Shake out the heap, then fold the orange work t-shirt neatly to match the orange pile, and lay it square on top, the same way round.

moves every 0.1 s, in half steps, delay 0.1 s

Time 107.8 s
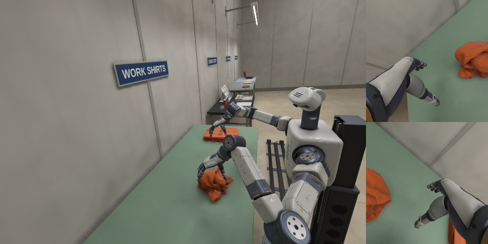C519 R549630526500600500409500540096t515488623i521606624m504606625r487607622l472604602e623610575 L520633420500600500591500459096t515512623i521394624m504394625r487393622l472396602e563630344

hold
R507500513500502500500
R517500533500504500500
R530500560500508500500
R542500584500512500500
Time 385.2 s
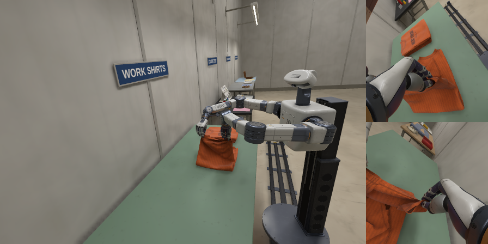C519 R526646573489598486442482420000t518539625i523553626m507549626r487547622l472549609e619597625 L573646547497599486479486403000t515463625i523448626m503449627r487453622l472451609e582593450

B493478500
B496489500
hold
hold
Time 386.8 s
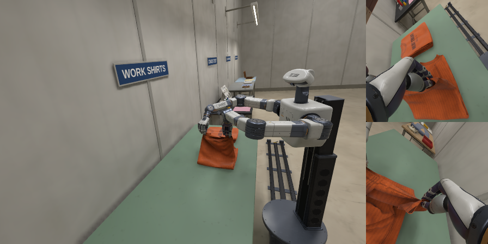C519 R529647578489598486442482420000t518539625i523553626m507549626r487547622l472549609e623598632 L576647553498599486480486403000t515463625i523448626m503449627r487453622l472451609e584593457

R518532522494502505500 L518532524494496503500
R520536524494502505500 L521536528494496503500
R520534524494502505500 L523536528494496501500
R520536524492502505500 L523536526494496501500
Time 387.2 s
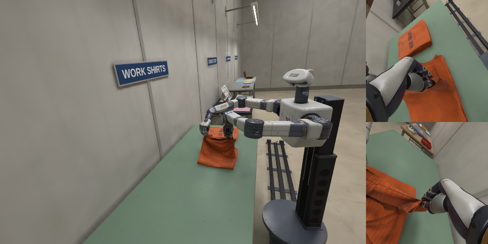C519 R533654583486597482442477422000t518539625i523553626m507549626r487547622l472549609e628603637 L580654558497598482482482403000t515463625i523448626m503449627r487453622l472451609e584595463

R520536522492502503500 L522536524494496501500
R520536524494502505500 L523534526494496503500e505500534
R520536522494502505500e526520516 L521534526494496503500
R520536522494502505500e523516514 L521534526494496501500e505518532
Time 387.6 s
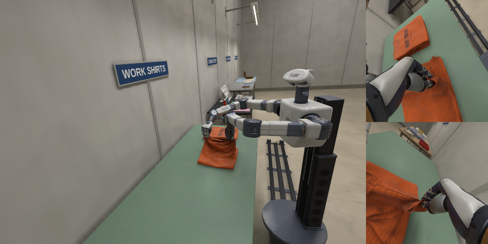C519 R537661587482596478441472424000t518539625i523553626m507549626r487547622l472549609e634609640 L584661563496597478485477404000t515463625i523448626m503449627r487453622l472451609e585596471

R518534522494502505500 L520536524496498500500e503542530
R514536519494502505500 L518536520496498500500e502548526
R511532515e511516505 L512532517496498500500e504546524
R511532513496500502500e513522505 L512530517496498500500e508548519
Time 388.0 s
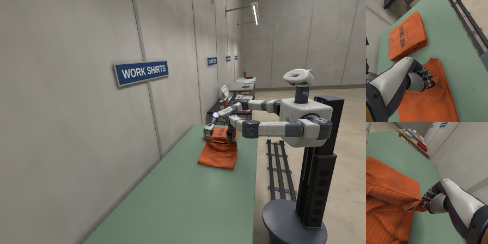C519 R539667591480595475441467426000t518539625i523553626m507549626r487547622l472549609e638612642 L587667567497597475487475404000t515463625i523448626m503449627r487453622l472451609e586604476

R509532513494502505500 L511532515496498502500e508550519
R511534515494502505500 L511532515496498502500e510550519
R509532515494502505500 L510532517494500501500e512544523
R509532513 L510532517e512534523
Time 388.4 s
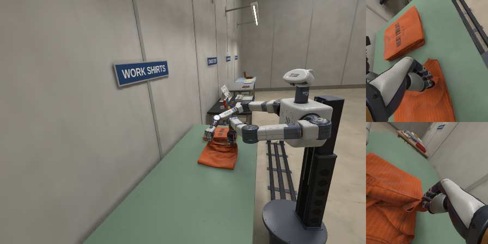C519 R541674593477593472442463427000t518539625i523553626m507549626r487547622l472549609e641617643 L590674570497596472488472405000t515463625i523448626m503449627r487453622l472451609e588614480

R509532513496502502500e514532501 L511532515496498500500
R509530513496502504500 L511532515496498502500e512526523
R511534513494502505500 L511532515496498502500e515534527
R509532513494500505500e516536497 L512532517496498500500e516532525
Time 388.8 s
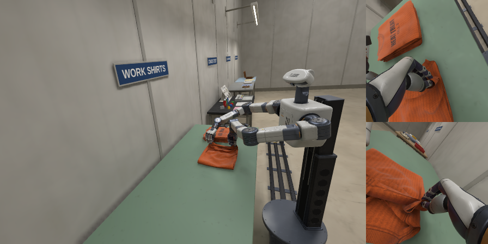C519 R543680596474592469442460429000t518539625i523553626m507549626r487547622l472549609e644623643 L592680574496595469489469406000t515463625i523448626m503449627r487453622l472451609e590620485

R509532513496500502500e518542494 L509530515496498500500
R509526511496502502500 L507524511496500500500
R507518509 L507518509
R505510506 L504510504498500500500
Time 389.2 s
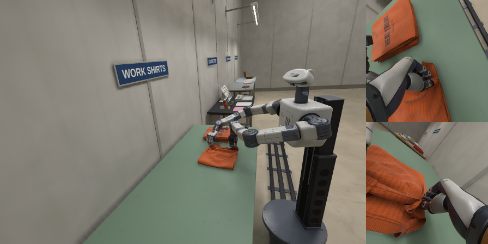C519 R545686599472590466442456431000t518539625i523553626m507549626r487547622l472549609e647629643 L594686576497594466490466407000t515463625i523448626m503449627r487453622l472451609e593623489

L502504502
hold
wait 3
R498500498
hold
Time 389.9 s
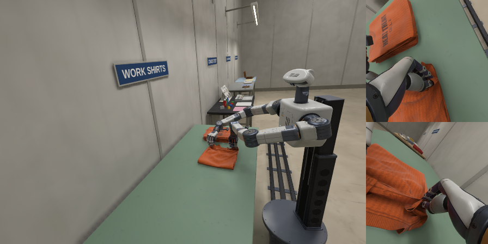C519 R545687599472590466442456431000t518539625i523553626m507549626r487547622l472549609e647629643 L594687577496594466490466407000t515463625i523448626m503449627r487453622l472451609e593623490

R500500498
hold
hold
R500500500
L500502500
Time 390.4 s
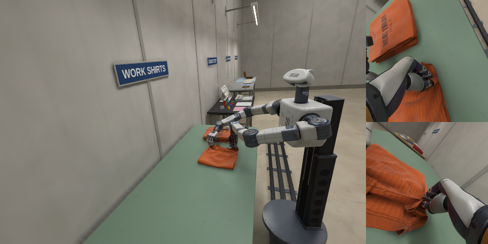C519 R545687599472590466442456431000t518539625i523553626m507549626r487547622l472549609e647629643 L594687577496594466490466407000t515463625i523448626m503449627r487453622l472451609e593623490

R500502502 L500502502e504512500
R502504504 L502504504e506518503
R503506506 L505506508e509520505
R503506508 L505508508e509516507
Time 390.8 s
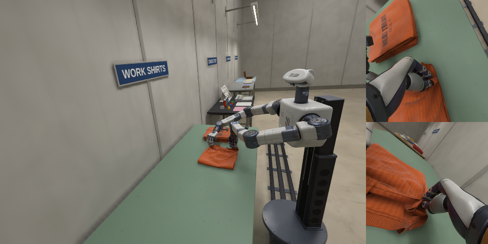C519 R545687599472590466442456431000t518539625i523553626m507549626r487547622l472549609e647630643 L594687577497594466490466407000t515463625i523448626m503449627r487453622l472451609e594626490

R503506508e506512497 L507508507
R503504508 L505508506
R503506506 L505508506
hold
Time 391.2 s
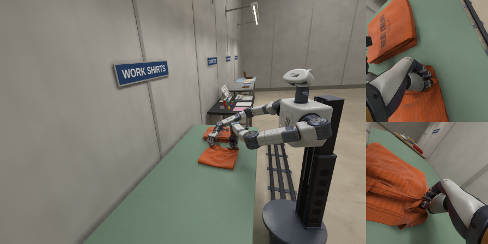C519 R546688601472590466442456431000t518539625i523553626m507549626r487547622l472549609e648631642 L595689579496594466490466407000t515463625i523448626m503449627r487453622l472451609e595628492

R500502502
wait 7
Rt501529486i497484493m498491495r500502500l500502500 Lt504467485i496516493m502511494r500498500l500498500
Rt499513494i498496497m498502498r499510501l499507501 Lt502484493i498503497m501499497r500492500l499493500
Rt498493499i499510499m498513500r500515500l499517501 Lt501505498i499489499m500489500r500482501l499482501
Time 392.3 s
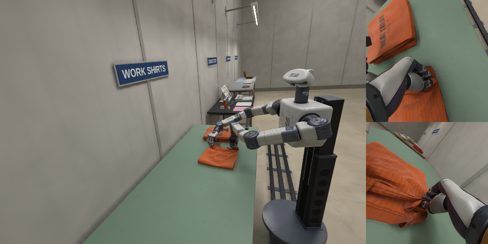C519 R546689601472590466442456431000t517540624i521554626m504549626r487550622l472551609e648632642 L595689579496594466490466407000t514462625i519447626m504447627r487451621l472449609e595628492

Rt498485500i500514500m500518500r500516500l500519500 Lt501513499i502486500m500487499r500482500l500480500
Rt498482501i500514500m500516500l501513499 Lt500516500i500485500m500487499r501488500l501486499
Rt499489501i500508500r500508500l501507499 Lt500511501i500491500m500491499r500493500
Rt500497500 Lt500503501i500497500m500496500r500497500
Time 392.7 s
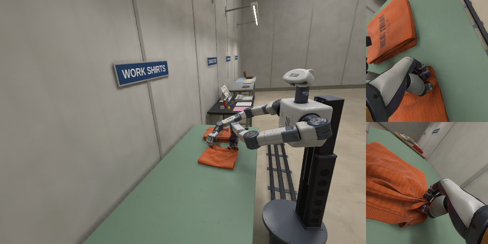C519 R546689601472590466442456431027t515526624i521568626m504567625r487565622l472569609e648632642 L595689579496594466490466407026t515474624i521432625m504434625r488433622l472430609e595628492

Lm500499500
Ri500499500 Lt500499500i500501500
hold
Rm500499500
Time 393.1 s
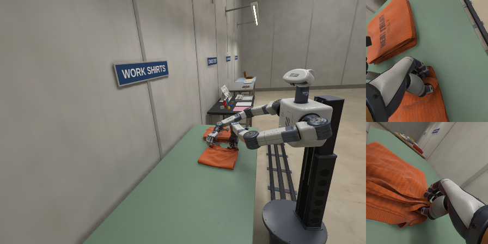C519 R546689601472590466442456431028t515525624i521568625m504568625r487568622l472571609e648632642 L595689579496594466490466407028t515475624i521431625m504431625r487431622l472429609e595628492

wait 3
R502500502 L500500502
R505500506 L503500506502498500500
R507498513502500498500 L505498512504496500500
R508496519504502498500 L510498517506494499500
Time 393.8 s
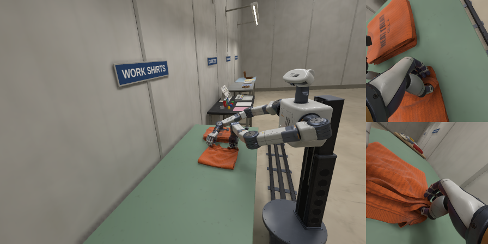C519 R547689602473590467442457431028t515525624i521568625m504568625r487569622l472571609e649631643 L596689580497594467491467406028t515475624i521431625m504431625r487431622l472429609e596628492

R510496521504502498500 L512498521506494499500
R512498521504502496500 L512498521506494499500
R512498521506502495500 L510498521506494499500
R510496521506502495500 L510498521506494499500
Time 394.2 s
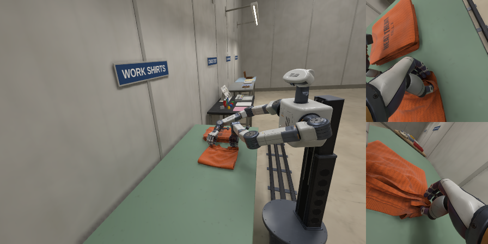C519 R549688606474592470440460431028t515525624i521568625m504568625r487569622l472571609e651629644 L598689584499595470495470405028t515475624i521431625m504431625r487431622l472429609e597629494

R510496521504502496500 L512498521506494499500
R512496523504502496500 L514498523506496501500
R512494521506502495500 L512494521506494501500
R510488517506502495500 L510490517506492499500
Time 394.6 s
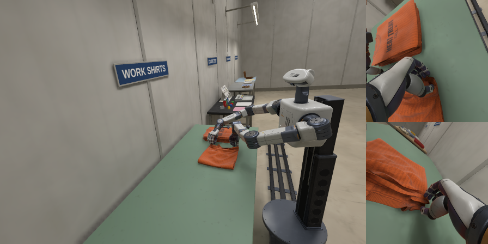C519 R551687611476593473438464430028t515525624i521568625m504568625r487569622l472571609e653627646 L600688588499597474498474403028t515475624i521431625m504431625r487431622l472429609e598629496

R507478513506504495500 L507480511508490499500
R503468506507506493500 L507468505512488501500
R500460502507508491500 L504460502514484503500e482484478
R500456502507510491500 L502458500512484503500
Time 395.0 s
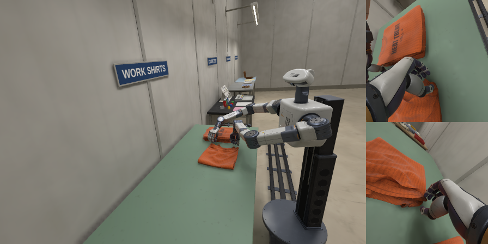C519 R552683613479595478434470431028t515525624i521568625m504568625r487569622l472571609e654622648 L602683591501598481506481402028t515475624i521431625m504431625r487431622l472429609e596628494

R500456502507510491500 L502458500512484501500
R500458502509508493500 L504460500512484501500
R496456500507508493500 L501458494512484501500
R488450497507510491500 L496452480508480501500
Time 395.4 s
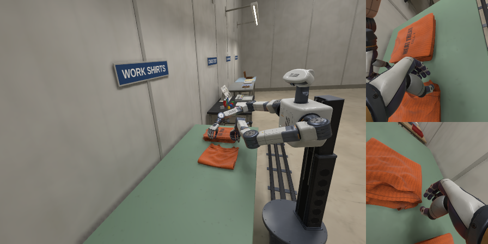C519 R553674614484597485428478434028t515525624i521568625m504568625r487569622l472571609e655616649 L602675591501599490517490402028t515475624i521431625m504431625r487431622l472429609e594626490

R482446496505512491500 L491448469504478502500
R479444494505512491500 L491448463502478502500e479466468
R480444496505512493500 L491448463502478502500e477450466
R478444496505512493500 L491446463502478502500e479446468
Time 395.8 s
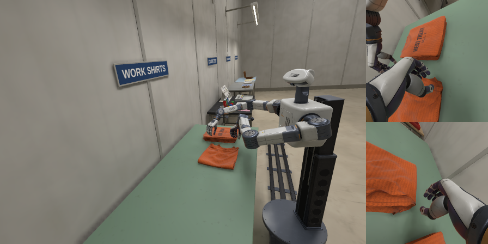C519 R549663613488599490422484440028t515525624i521568625m504568625r487569622l472571609e652612649 L601664585501600494532494406028t515475624i521431625m504431625r487431622l472429609e589619483

R480444496505512491500 L491446463504476500500e481444466
R478444496505512491500 L489446463504476500500e483438465
R477444494505512491500 L488448461502478502500e487444471
R478444496505512493500 L491446463502478502500e492452475
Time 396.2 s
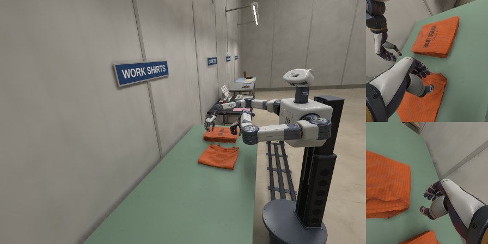C519 R544650612494600495416492447028t515525624i521568625m504568625r487569622l472571609e646608647 L598652576501600497549497413028t515475624i521431625m504431625r487431622l472429609e586608476

R478444496505512493500e483480492 L491446463502478502500e493438472
R478444496505512491500e468472485 L491446463502476502500e495436472
R482452496505510491500 L491454467502480502500e498454476
R484458496505508493500 L494460474502484500500
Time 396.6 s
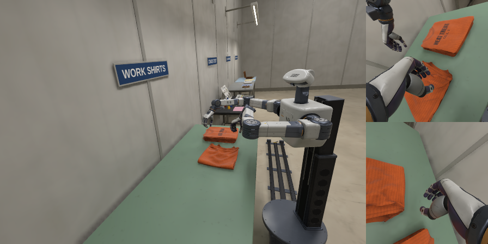C519 R540639612498600498411498454028t515525624i521568625m504568625r487569622l472571609e640602644 L597641569500600500562500422028t515475624i521431625m504431625r487431622l472429609e585597471

R492478497504506496500 L494478482500490500500
R496490498
L500498500
L500500502500500500500
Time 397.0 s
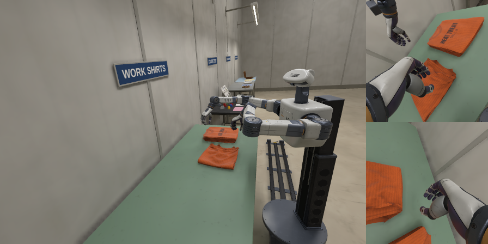C519 R539636611500600500410500456028t515525624i521568625m504568625r487569622l472571609e638601643 L596639567500600500566500425028t515475624i521431625m504431625r487431622l472429609e585595469

hold
R500500500
B499496500
B496487500
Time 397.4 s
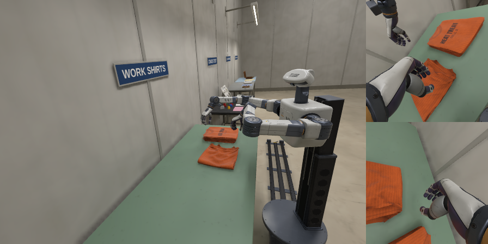C519 R539636612500600500410501456028t515525624i521568625m504568625r487569622l472571609e638601644 L596638568500600500566500425028t515475624i521431625m504431625r487431622l472429609e585595470

B492477500
B489467500
B486458500
B483452501
